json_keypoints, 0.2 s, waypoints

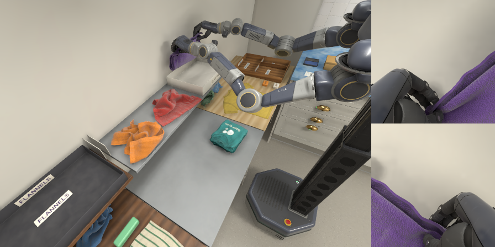R 821 -103 552, 70 19 -69, 66 18 73, 5, tips 17 40 122, 21 60 126, 4 60 125, -13 55 122, -27 57 109. L 820 88 552, 70 -19 -69, -67 18 -73, 4, tips 17 -41 122, 21 -60 126, 4 -60 126, -13 -54 121, -27 -56 109. Base. Camera 225 881 978, 43 -56 -71, -84 -54 -8
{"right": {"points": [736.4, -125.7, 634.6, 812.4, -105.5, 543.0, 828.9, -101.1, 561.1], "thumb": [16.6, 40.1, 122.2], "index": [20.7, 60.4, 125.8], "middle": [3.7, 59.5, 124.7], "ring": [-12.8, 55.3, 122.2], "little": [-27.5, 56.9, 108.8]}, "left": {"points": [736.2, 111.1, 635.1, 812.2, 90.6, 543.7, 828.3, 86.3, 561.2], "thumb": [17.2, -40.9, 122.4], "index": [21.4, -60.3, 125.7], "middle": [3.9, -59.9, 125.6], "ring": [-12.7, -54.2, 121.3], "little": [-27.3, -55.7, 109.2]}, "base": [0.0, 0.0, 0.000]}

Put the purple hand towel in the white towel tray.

{"right": {"points": [745.4, -125.7, 613.0, 820.6, -105.6, 521.1, 834.6, -101.9, 535.6], "thumb": [17.0, 51.7, 117.9], "index": [20.5, 50.3, 122.2], "middle": [4.1, 56.2, 123.3], "ring": [-12.8, 54.9, 122.1]}, "left": {"points": [745.8, 111.4, 613.0, 821.2, 91.1, 521.4, 834.8, 87.5, 535.6], "thumb": [17.2, -53.2, 117.4], "index": [20.5, -50.2, 122.6], "middle": [4.5, -55.3, 122.9], "ring": [-12.7, -54.8, 121.1], "little": [-27.2, -55.6, 109.2]}, "base": [0.0, 0.2, 0.000]}
